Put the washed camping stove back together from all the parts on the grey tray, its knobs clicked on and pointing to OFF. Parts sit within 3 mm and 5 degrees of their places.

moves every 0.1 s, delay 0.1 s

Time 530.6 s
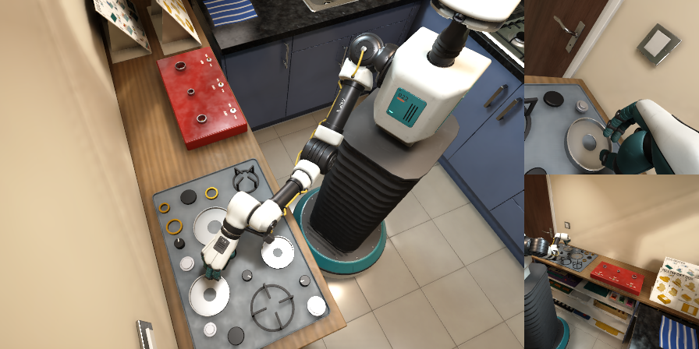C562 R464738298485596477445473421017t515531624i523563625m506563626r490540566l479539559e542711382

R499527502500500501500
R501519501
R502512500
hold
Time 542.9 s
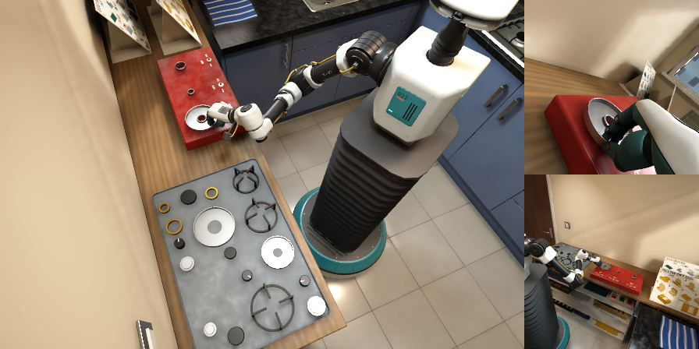C562 R449744440470593521421463550000t515543623i523552625m506552625r490543556l478542551e537723476

hold
R501499499t507544468
hold
hold
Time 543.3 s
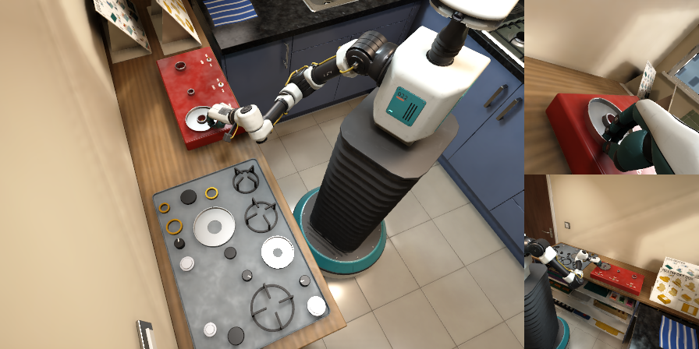C562 R449745440470593521421463550000t515543623i523552625m506552625r490543556l478542551e538724475

hold
Rt502525487i497486493m499484490
Rt501500500i500499500m500499500
Rt500498500i500502500m500502500
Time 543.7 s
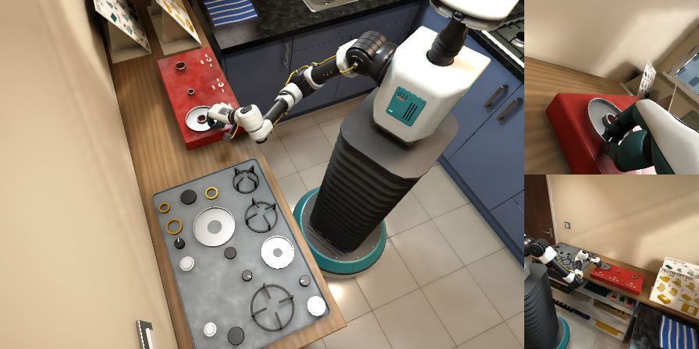C562 R449745440470593521421463550000t515542623i523553625m505552625r490543556l478542551e538724475

Rt500497500i500504500m501504500
Rt500493500i500507499m500509499r500499502l500499501
Rt500491501i500508500m500509500r500497503l501497503
Rt500491501i500505500m500505500r500498506l500499504
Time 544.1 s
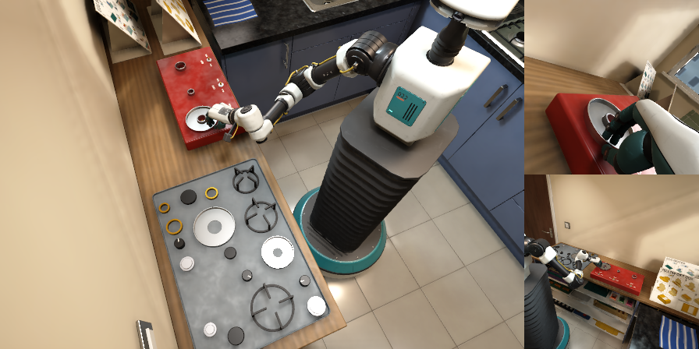C562 R449745440470593521422463550007t515537623i523558625m506559625r490542557l478541551e538724475

Rt500491502r500499504l500499503
R501494499t499491502r500500503l500501504
R501483498t499491502m500499500r500500502l501499504
R502476491500496500500i501501500m500501500r500500502l501499504
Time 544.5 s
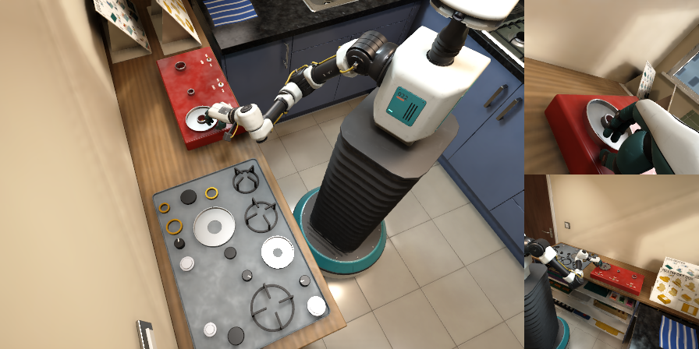C562 R449743440470593521422463550018t515529624i523562625m506562625r490540562l478540556e537723475

R505476477500489499500t500501500r500500502
R508484466500484499500t500504500r500500502
R509491460499482499500r500500502
R509496459499482499500
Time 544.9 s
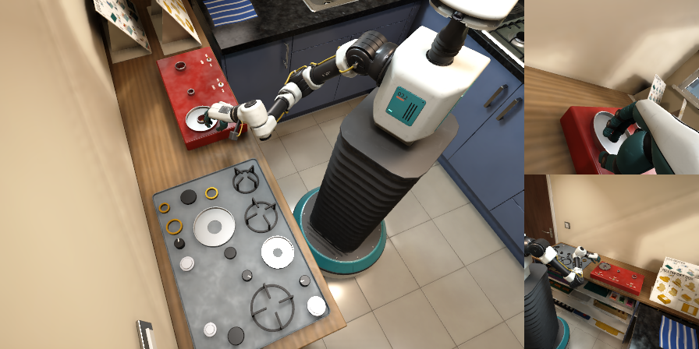C562 R451735430468593516414464536019t515529625i524563625m506563625r490540565l479539559e536723474

R509499459499481499500
R509499459500481499500
R509500459500481499500
R509500459499481499500
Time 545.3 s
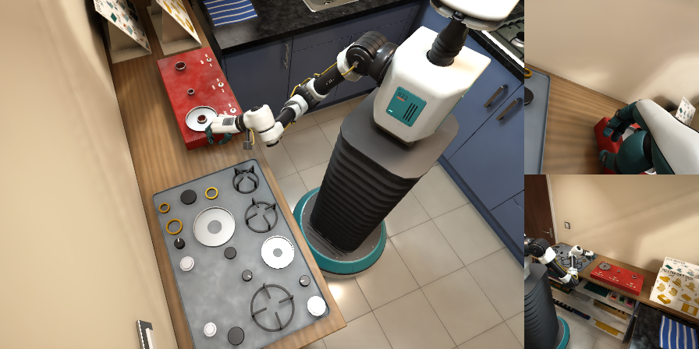C562 R455735412466594506407466511018t515530625i524563625m506563625r490540566l479539560e541731463

R509501459499481499500
R509501459499481499500
R509502459499481498500
R509503460500481499500
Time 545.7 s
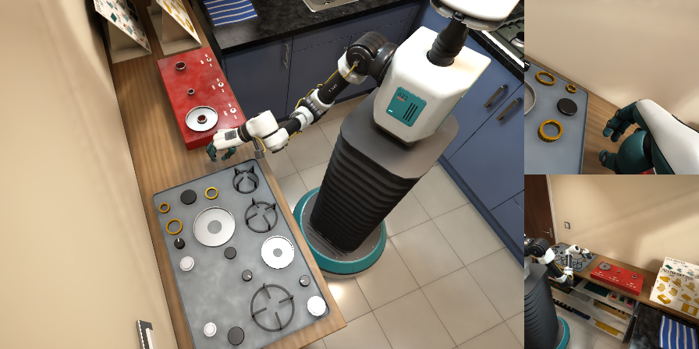C562 R458736395468595496406468485018t515530625i524563625m506563625r490540566l479539560e546736452

R509503460500481499500
R509506460500481499500
R509509459500481499500
R509513460500482498500
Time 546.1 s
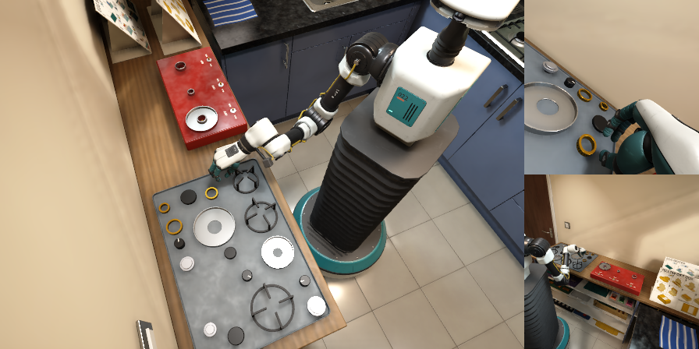C562 R462739377472595488414469460018t515530625i524563625m506563625r490540566l479539560e549738440

R508516460500481498500
R508518462500482499500
R508518466500484499500
R506517474500488499500
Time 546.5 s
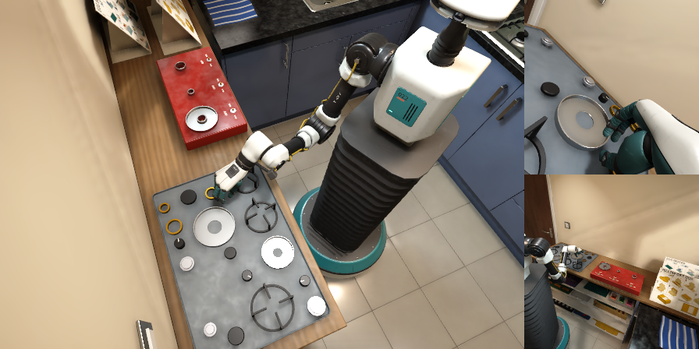C562 R465747361478596482427472438018t515530625i524563625m506563625r490540566l479539560e551738431

R504515485500493500500
R503510493
R502504498
hold
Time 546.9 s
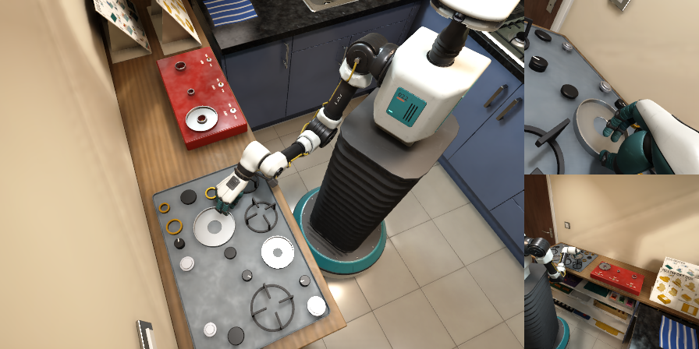C562 R467753354480596481432472432018t515530625i524563625m506563625r490540566l479539560e552738426

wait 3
R501498500
R501498501500499500500
hold
R501498500500500500500
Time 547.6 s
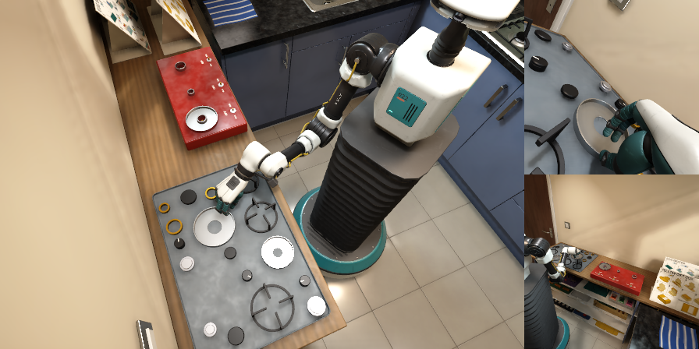C562 R467753355480596480433472432018t515530625i524563625m506563625r490540566l479539560e552738427

hold
hold
R502505500
R502511500
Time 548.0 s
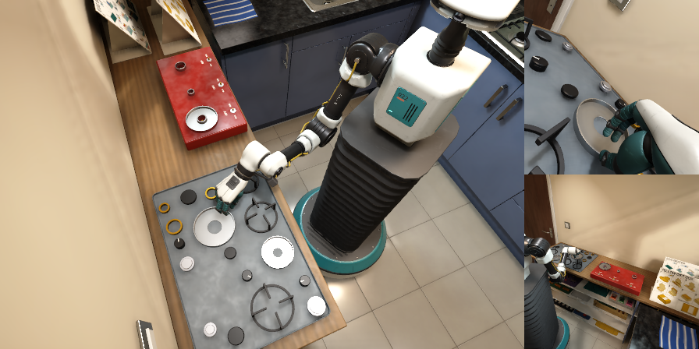C562 R467753355480596480433472432018t515530625i524563625m506563625r490540566l479539560e552738427

R502513500
R501512500
R501509500
R501506500
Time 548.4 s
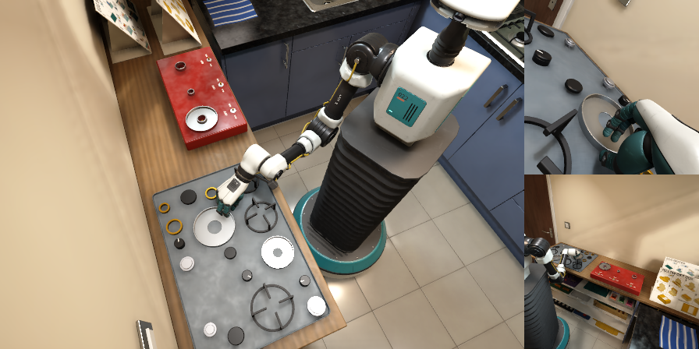C562 R467758355480596480432472432018t515530625i524563625m506563625r490540566l479539560e553739428

R502503500
hold
R501500499
Rt501505500i500496501m500495500
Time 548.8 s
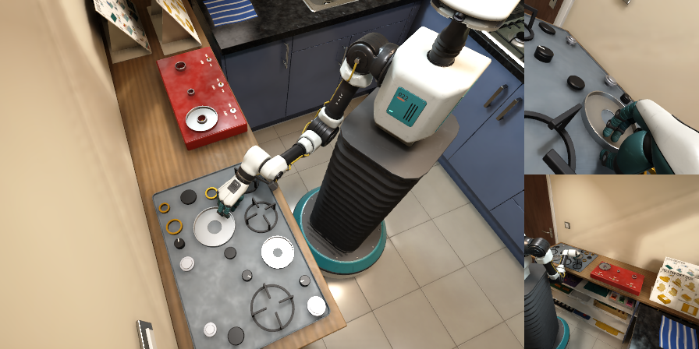C562 R467760355480596480433472432017t514531624i524563625m506563625r490540566l479539560e554739428

hold
Rt501506500i500495500m500495500
Rt500505500i500493500m500495500
Rt500505500i500494500m500495500
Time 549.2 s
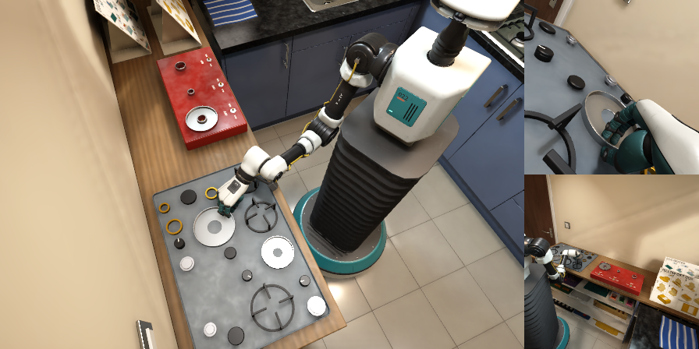C562 R467760355480596480432472432007t515536625i524558626m506558625r490540566l479539560e554739428

Rt500505500i499493500m500495500
Ri499497499m500499500
Rt502522490i497487494m499490494r500501499l500500499
Rt506541475i494477488m498480487r500500497l500500497
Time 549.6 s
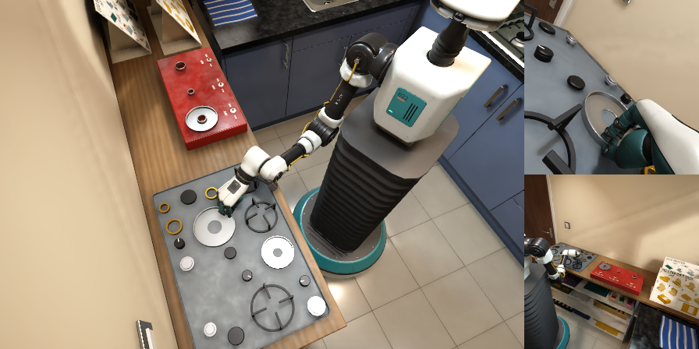C562 R467760355480596480433472432001t515539625i524554627m506555626r490540566l479539560e554739428

Rt510551459i492471481m498474481l501500497
Rt509549461i492472482m498475482r500500497
R501496500t509549462i492470483m497473482r500500497l501501497
R501488500i492470482m497473481
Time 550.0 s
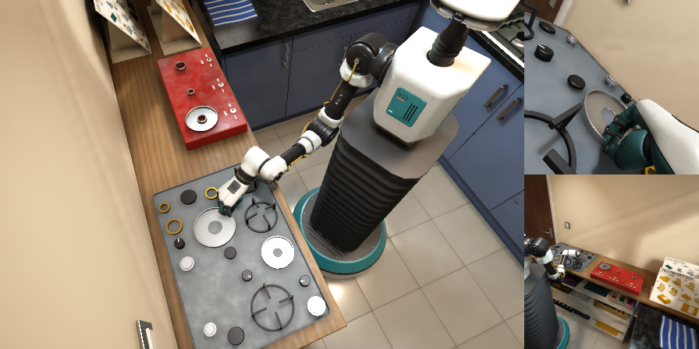C562 R467760355480596480432472432000t515543623i524553626m506554625r490540562l479539556e554739428

R501478500t509548463r500500497l500500498
R501467500497500503500r500501497l500500498
R501461499495499505500
R501459499494498506500
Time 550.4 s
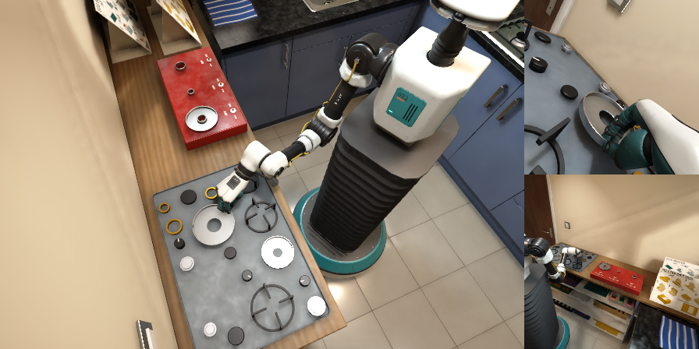C562 R467750355478595478433469432000t515543623i524553626m507554625r490540558l479540553e552739428

R501462498494498506500r499501498l500501498
R500468497496498504500
R500474497
R500484498r500502499l500501499
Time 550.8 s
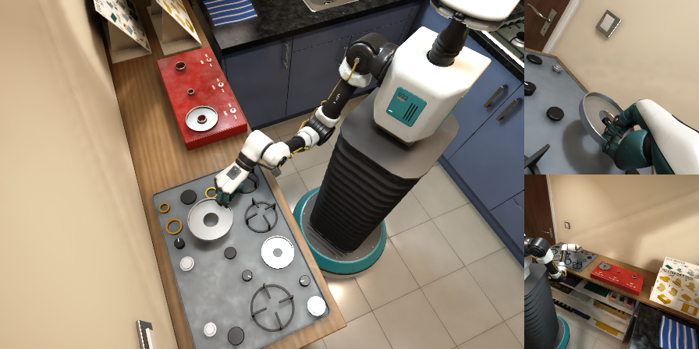C562 R466736354473592471438460433000t515543623i524553626m507554625r490541556l478541551e550738428

hold
R501498500499499500500
hold
hold
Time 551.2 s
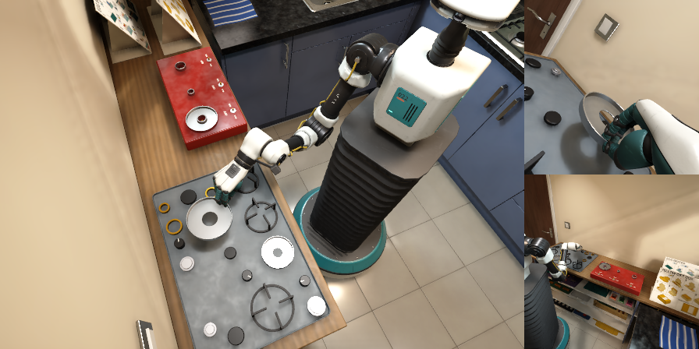C562 R466734353473592470438460432000t515543623i524553626m507554625r490543556l478542551e548737427

hold
B500496494
B501488485
B502480474
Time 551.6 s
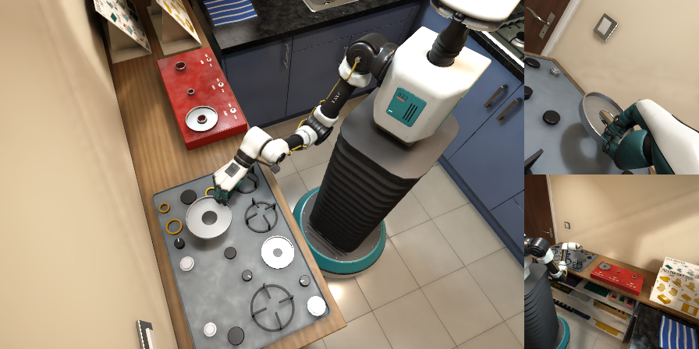C562 R465734355473592471437460433000t515543623i524553626m507554625r490543556l478542551e548737429

B503472463
B503464453
B503458446
B503453439
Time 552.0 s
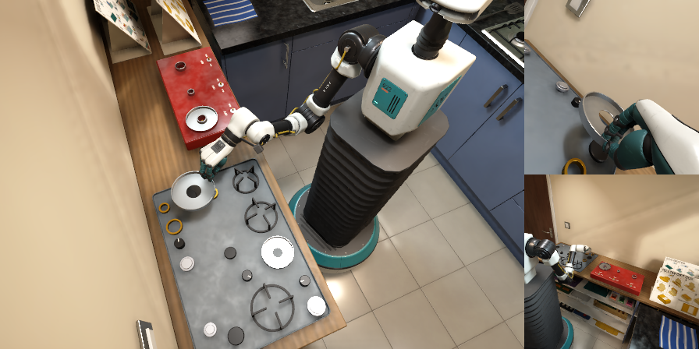C562 R449734381470592474430460441000t515543623i524553626m507554625r490543556l478542551e541737443

B503449433
B502446429
B502444427
B502443426
